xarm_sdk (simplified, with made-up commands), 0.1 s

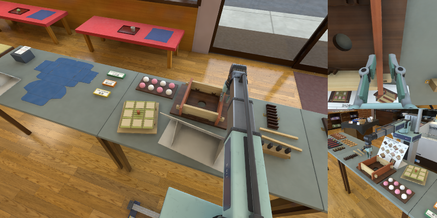R 779 50 120, 0 0 -100, 1 -100 0, 27. Base. Camera 25 195 886, 57 20 -79, 33 -94 0
arm.set_servo_cartesian([778.6, 50.4, 120.3, 179.8, -0.2, 0.4])
arm.set_gripper_position(236)
base.move(0.0, 0.0, 0.0)

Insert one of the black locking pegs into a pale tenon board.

arm.set_servo_cartesian([739.6, 1.7, 136.3, 179.8, -0.2, 14.4])
base.move(0.0, -0.1, 0.0)
